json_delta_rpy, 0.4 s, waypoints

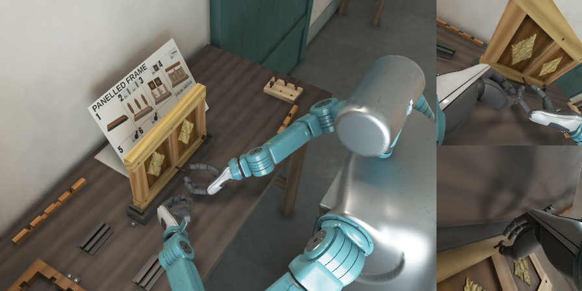R 577 41 69, 100 7 -6, -10 80 -59, 24, tips 15 28 124, 24 66 125, 7 66 125. L 528 140 86, 0 -95 -31, -98 -6 20, 4, tips 16 -37 125, 21 -56 125, 4 -56 126. Base. Camera 25 758 1239, 35 -55 -76, -85 -53 0

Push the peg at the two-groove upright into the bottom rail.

{"right": {"position": {"x": -33.8, "y": -21.4, "z": 0.0}, "rotation": {"roll": 6.7, "pitch": 7.9, "yaw": -8.6}, "thumb": {"thumb_x": 0.1, "thumb_y": -0.3, "thumb_z": 0.0}, "index": {"index_x": 0.0, "index_y": 0.1, "index_z": 0.0}, "middle": {"middle_x": 0.1, "middle_y": 0.6, "middle_z": 0.0}}, "left": {"position": {"x": 0.5, "y": 0.5, "z": -0.9}, "grip": 0.05, "thumb": {"thumb_x": -0.4, "thumb_y": -0.6, "thumb_z": -0.3}, "index": {"index_x": 0.0, "index_y": -0.8, "index_z": 0.0}, "middle": {"middle_x": 0.0, "middle_y": -0.8, "middle_z": -0.5}}, "base": {"forward": 0.3, "left": -0.2, "turn_left": 0.0}}
